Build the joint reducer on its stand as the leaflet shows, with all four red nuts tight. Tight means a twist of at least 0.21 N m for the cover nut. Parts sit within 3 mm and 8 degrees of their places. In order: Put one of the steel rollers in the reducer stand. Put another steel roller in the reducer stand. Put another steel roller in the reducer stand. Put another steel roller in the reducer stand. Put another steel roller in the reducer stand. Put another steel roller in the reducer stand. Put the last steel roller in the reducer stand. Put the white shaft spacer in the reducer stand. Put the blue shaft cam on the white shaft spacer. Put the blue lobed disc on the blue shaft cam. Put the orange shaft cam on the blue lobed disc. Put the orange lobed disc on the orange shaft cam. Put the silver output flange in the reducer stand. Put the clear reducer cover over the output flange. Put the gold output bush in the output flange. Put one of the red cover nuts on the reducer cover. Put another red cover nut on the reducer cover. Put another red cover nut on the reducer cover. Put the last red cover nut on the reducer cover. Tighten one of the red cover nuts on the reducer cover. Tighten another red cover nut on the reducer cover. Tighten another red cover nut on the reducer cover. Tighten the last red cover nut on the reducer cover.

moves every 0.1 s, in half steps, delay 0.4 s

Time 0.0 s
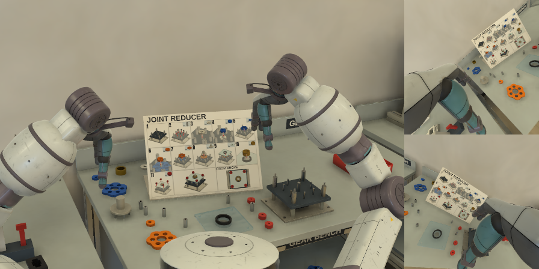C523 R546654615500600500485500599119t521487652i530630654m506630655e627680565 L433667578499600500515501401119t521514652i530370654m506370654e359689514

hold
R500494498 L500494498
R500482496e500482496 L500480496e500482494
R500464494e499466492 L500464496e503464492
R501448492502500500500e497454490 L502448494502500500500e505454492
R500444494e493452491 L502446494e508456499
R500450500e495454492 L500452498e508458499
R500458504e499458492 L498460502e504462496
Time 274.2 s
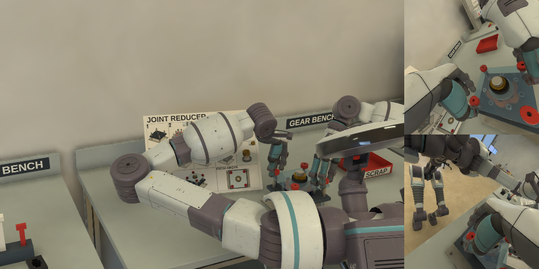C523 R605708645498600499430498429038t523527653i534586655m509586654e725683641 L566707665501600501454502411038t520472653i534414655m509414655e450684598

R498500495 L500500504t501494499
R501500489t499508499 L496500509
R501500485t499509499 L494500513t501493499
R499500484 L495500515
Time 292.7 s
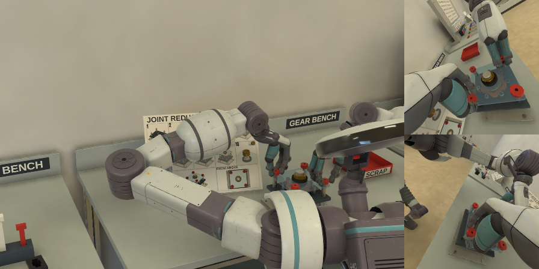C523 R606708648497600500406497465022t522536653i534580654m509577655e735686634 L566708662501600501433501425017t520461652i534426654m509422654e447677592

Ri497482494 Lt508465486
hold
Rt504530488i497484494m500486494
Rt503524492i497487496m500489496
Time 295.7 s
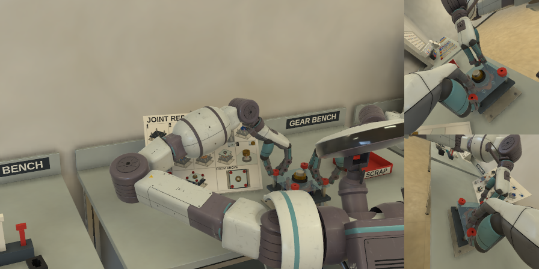C523 R606708647498600500403498526015t515541652i535575654m508577653e743680625 L566708663502600501402502478016t527460653i535424655m508425653e450683597

Rt505509498i499495499m499496499 Lt498491498i499505499m500503499
R499500502500500500500t500499500i499500500m499500500 L504500497498500499500t500501500i500499500m500499500
R500500500501498498500i499501500e503492499 L502500496498498499500
R501500503501498498500t501500500m500501500 L501502498500496500500i500499500
R502500501500496500500t501500500i500501500 Lt500500499i500499500m500500499
Rt501498499i500502499m500503499 L500500500500492500500t500502500i500497500m500498500
R502500501500498500500t503492500i500506499m501507499 L500500500499464502500t498506500i500493500m500493500
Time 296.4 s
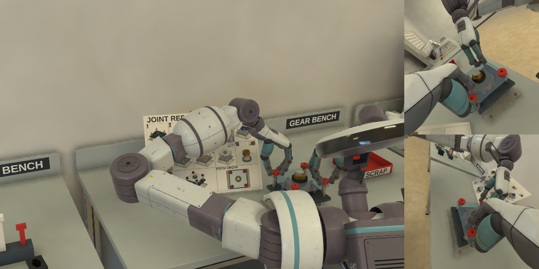C523 R606708647498600500403498525018t513539652i535577654m508578654e743679626 L566708662502600500403502477020t527463653i535423655m508423654e450683598

Rt505491501i499509500m501510500 L501500498499434502500t494502501i499503500m501497501e483468470
Rt505494501i499509500m501506501 L502498496500418500500m501498501
Rt504498501i499503501m500502501 L502496496501420498500t496499500m501499501
Rm500498501 L500496500503450499500t499498500i499501500m500501500
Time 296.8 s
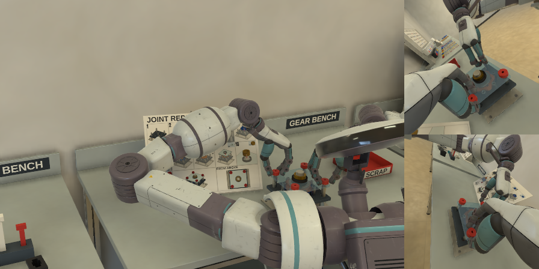C523 R606709648498600500403498523025t515536652i535580654m508582653e743679625 L566708663501600500406501466026t527466653i535419655m508420654e449682596

Rm500498500 Lt501485497i499507498m499507498
Rt501500500i500499500 L499502502502500501500t503472491i498513495m499513495
Lt503470489i498515494m499513494
L500500500500502500500t503468487i497516494m499512494
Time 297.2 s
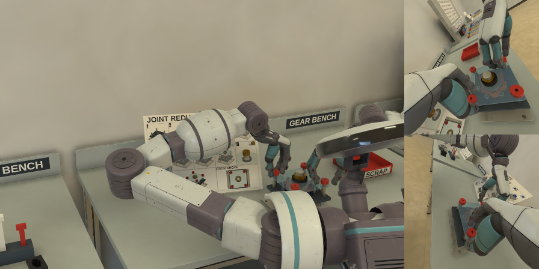C523 R606708647498600500403498523037t520530653i534587655m509587655e743679626 L566707662501600501434502425024t522465653i534423655m509419655e447676592

Lt503467487i497517494m499513494
Lt503470488i497516494m500512495
Lt503477492i497513496m500509497
Lt503471489i497516494m500511495
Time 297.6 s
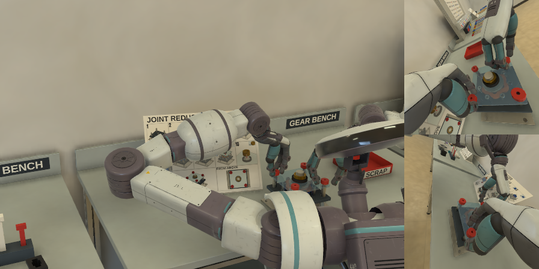C523 R606708647498600500403498523036t521530653i534587655m509586654e743679626 L566708662501600501433502426017t522460652i534425654m508423653e447676592

L501500503500502500500t504468487i497518493m500513494
L499500502500506500500i497518493
L499500502500520500500e497500496
L501500503500534500500t503468487
L501500503500542500500
L501500503500540500500
L502500501500528500500
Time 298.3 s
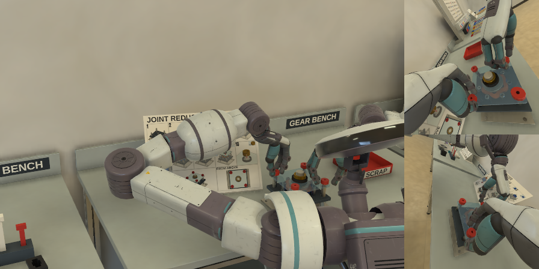C523 R606708647498600501403498523036t521530653i534586655m509586654e743679626 L566708662501600501431502428016t522460652i535425654m509423653e447677592

L502500501500514500500
Lt496469487m500510495
hold
hold
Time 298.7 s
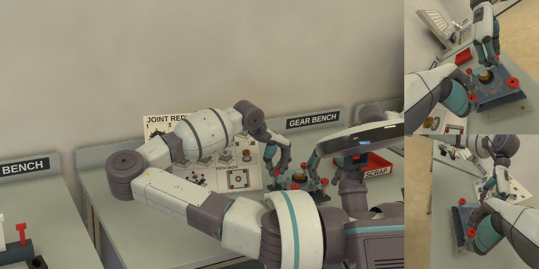C523 R606708648498600500403498523036t521530653i534586655m509586654e743679625 L566708662501600501414502450015t527460652i535424654m508424653e447679593

L503500499500512500500
L503500499500522500500t494469487
L502500501498528499500
L502500501498530499500e508508515
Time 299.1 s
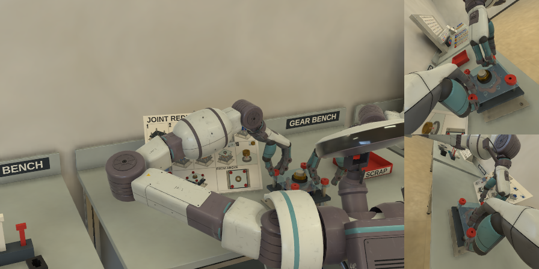C523 R606708647498600501403498523036t521530653i534586655m509586654e743679625 L566708662501600501413502451015t527460652i535424654m508425653e447680593

L502500501500530500500
L503500499500526500500t492469487
L503500499500518500500
L503500499500512500500
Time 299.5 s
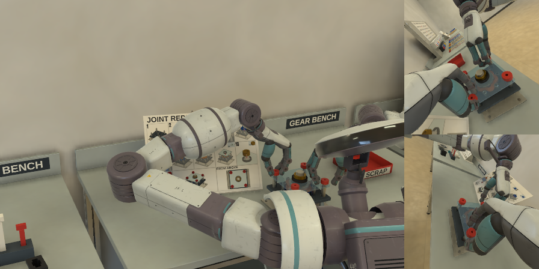C523 R606708648498600501403498523036t521530653i534586655m509586654e743679625 L566708662502600501406502466015t528460652i535424654m508425652e449681595

hold
Lt491470487m501510496
hold
hold
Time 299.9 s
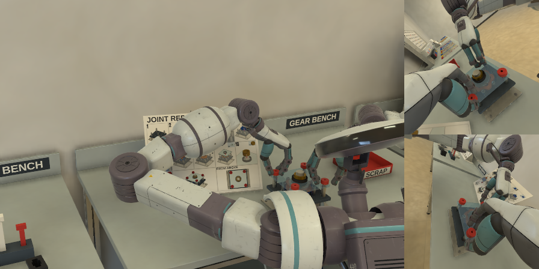C523 R606708648498600501403498523036t521530653i534586655m509586654e743679626 L566708662502600501402502478015t527459652i535424654m508425652e450683597

L503500499498500499500t494484495i498509497m500505498
Lt500499500i500501500m499500500
L503500499499500502500t500501500i500499500m500499500
L502500501499498502500
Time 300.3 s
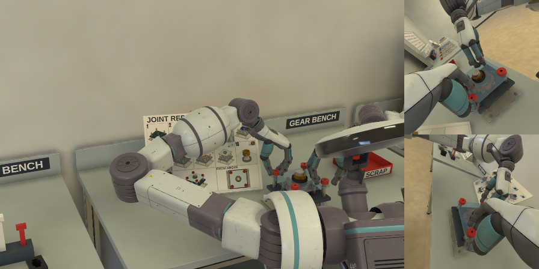C523 R606708648498600500403498523036t521530653i534586655m509586654e743679626 L566708662502600501402502478015t527460652i535424654m508424653e450683597

Lt499500500i500499500m501499500
L500500500500492500500t499500500i500499500m500499500
L501500498500464500500t499504500i500494500m500494500e488482479
L501500498500434500500t493502500i499501500m501496501
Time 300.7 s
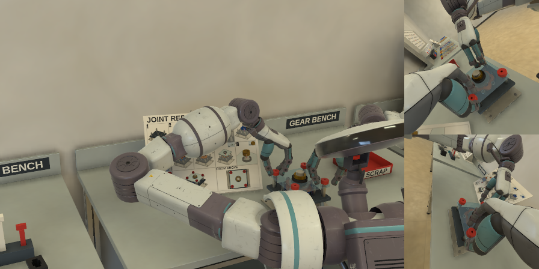C523 R606708648498600500403498523036t521530653i534586655m509586654e743679625 L566708662501600500403501476019t528462653i535423654m508423653e450682597

L502498496500418500500i499505500
L502498496501422498500t495501500i499505500m501497501
L500498500503450499500e496476489
Lt501487497i499505498m500505498
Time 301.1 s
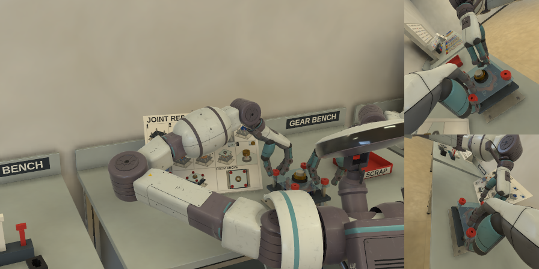C523 R606708648498600500403498523036t521530653i534586655m509586654e743679626 L566708662501600500411501454026t526465653i535419655m508419653e448679594

L500500500502500501500t503474492i498512496m499513496
Lt504465487i497517494m499517494
L499500502500502500500
Lt503467487i497518493m500513495
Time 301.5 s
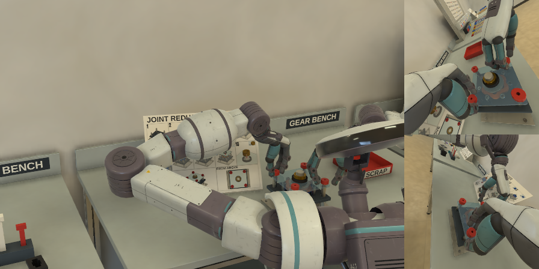C523 R606708647498600500403498523036t521530653i534586655m509586654e743679626 L566708662501600501434502425023t521464653i534424654m509418654e447675592

hold
hold
L501500503500502500500
L501500503500506500500
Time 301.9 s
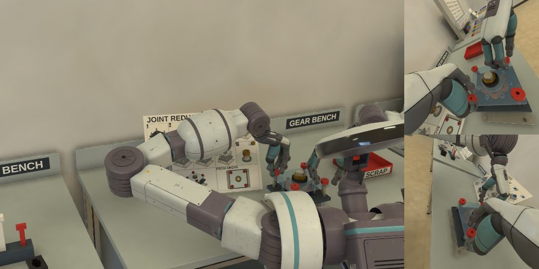C523 R606708647498600501403498523036t521530653i534586655m509586654e743679626 L566708662501600501433502425016t522460652i535426654m509422653e447675591

L501500503500520500500
L499500502500534500500
L501500503500542500500
L501500503500542500500
L501500503500530500500e503510508
Lt498467486
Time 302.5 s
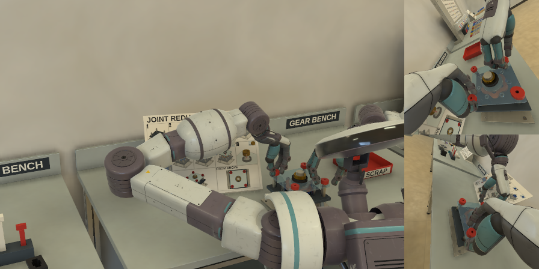C523 R606708647498600501403498523036t521530653i534586655m509586654e743679626 L566708662501600501425502434016t524460652i535425654m508422653e447677592

L500500500500506500500
hold
Lt496468487
L502500501
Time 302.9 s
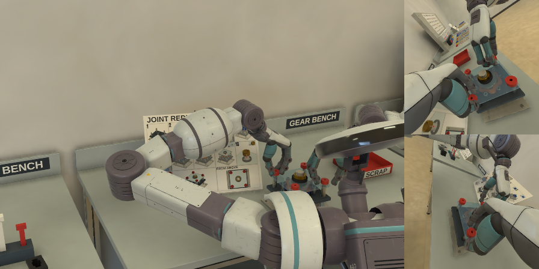C523 R606708648498600500403498523036t521530653i534586655m509586654e743679626 L566708662501600501413501450016t526461652i535425654m508424653e447679593

L502500501500502500500
L502500501500510500500
L502500501500520500500t495468487
L502500501500528500500
L502502501500530500500e506506512
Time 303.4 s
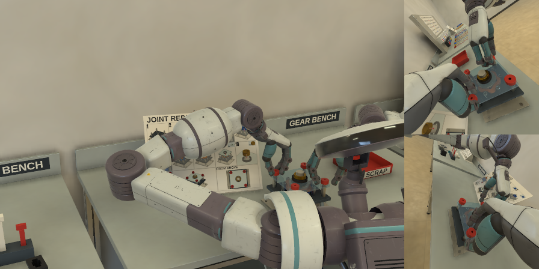C523 R606708647498600500403498523036t521530653i534586655m509586654e743679626 L566708662501600501413501451016t526461652i535425654m508424653e447679593

L501502503498530499500
L502500501498526499500t493468487
L502502501500518500500
L502502501500510500500
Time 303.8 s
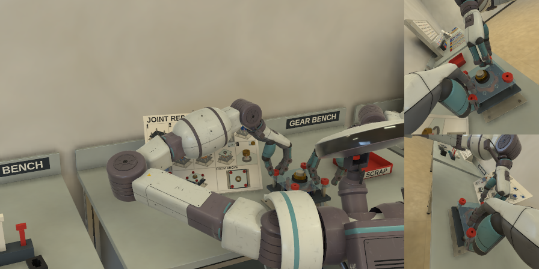C523 R606708647498600501403498523036t521530653i534586655m509586654e743679626 L566708662501600501406502466015t526460652i535425654m508424653e448681595

Lt491469487
hold
hold
Lt494484495i498509497m501505498
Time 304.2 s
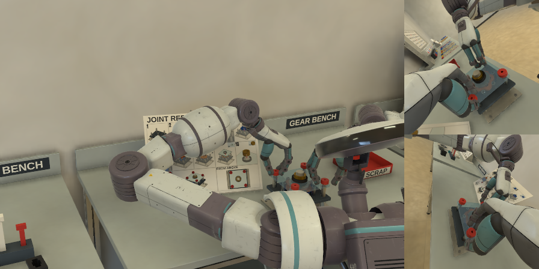C523 R606708648498600500403498523036t521530653i534586655m509586654e743679626 L566708662502600501403502477015t527460652i535425654m508424653e449682597

L502502501499500502500t501500500i500501500m500501500
Lt500501500i500499500m500499500
L502502501500498500500
Lt499500500i500499500m500498500
L500498500500498500500i500499500m500498500
L501484498t498504499i500494500m500494500
